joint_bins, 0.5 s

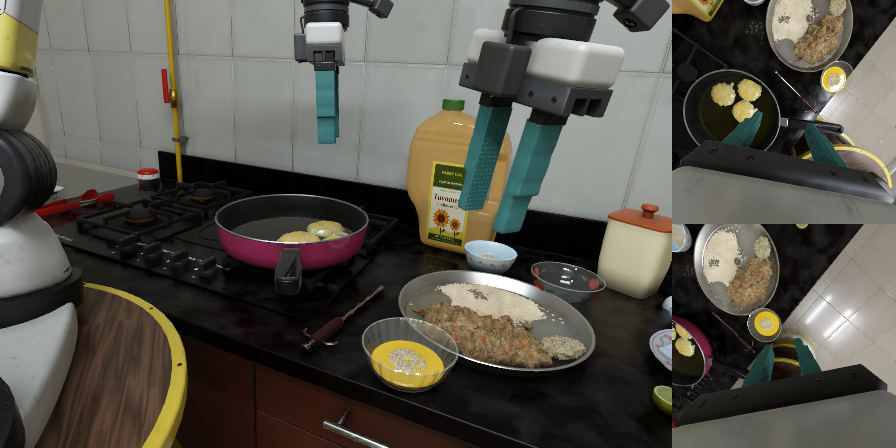R joints -2 17 -1 92 -1 72 -4, 567 -147 1119, -3 14 -99, 11 -98 -14, 36. L joints -1 6 2 103 -6 69 -17, 514 166 1143, 5 -6 -100, -38 -92 4, 75. Camera 306 -454 1229, 32 89 -33, 94 -33 5

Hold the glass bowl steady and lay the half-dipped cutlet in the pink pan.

148 159 136 149 151 83 84 45 122 143 143 144 135 91 78 137
